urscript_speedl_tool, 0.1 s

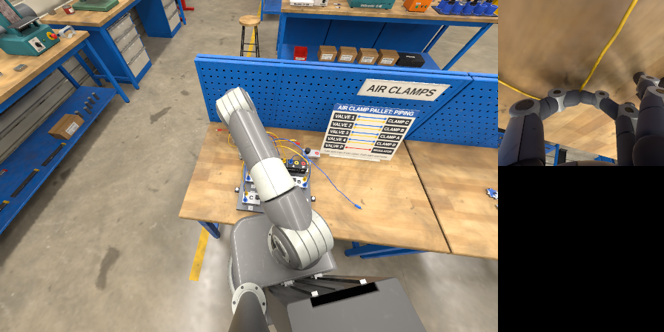R -72 872 682, -12 98 -15, 54 -6 -84, 0, tips 0 -11 158, 30 94 177, 0 5 162, -30 93 177. Base. Camera 890, 0 85 52, 100 0 0

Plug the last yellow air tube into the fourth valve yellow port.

speedl(in_tool([0.000, 0.000, 0.000, 0.00, 0.00, 0.00]), a=5)
rq_move(255)
set_thumb([0.000, -0.120, 0.080])
set_index([0.000, 0.094, -0.050])
set_middle([0.000, 0.160, 0.150])
set_ring([0.000, 0.109, -0.053])
set_base([0.000, 0.000, 0.00])
